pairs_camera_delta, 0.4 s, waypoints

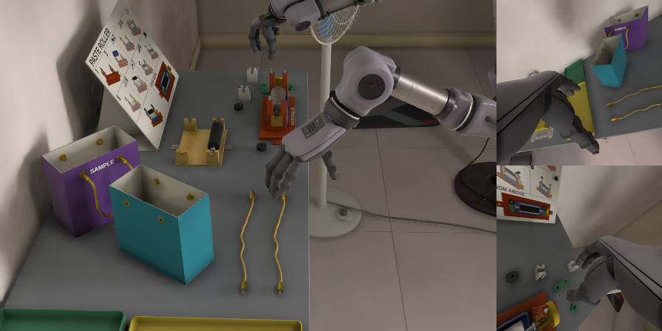R 45 -329 2039, 5 82 58, -56 -46 69, 51, tips 15 13 124, 23 80 125, 5 80 125, -11 40 66, -27 37 59. L 99 24 1280, 3 82 57, 98 -14 14, 96, tips 15 12 123, 26 -105 124, 5 -106 125, -16 -106 122, -40 -102 103. Base. Camera 1041, -3 -82 -57

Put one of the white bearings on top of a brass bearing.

R: position x=-13 y=-8 z=+63 rotation rx=+1.0 ry=+20.5 rz=+15.2 grip=-1 thumb thumb_x=+0 thumb_y=+0 thumb_z=+0 index index_x=+0 index_y=+0 index_z=+0 middle middle_x=+0 middle_y=+0 middle_z=+0 ring ring_x=+0 ring_y=+0 ring_z=+0 little little_x=+0 little_y=+0 little_z=+0 | L: position x=+0 y=+0 z=+0 | base forward=+0 left=+0 turn_left=+0.0
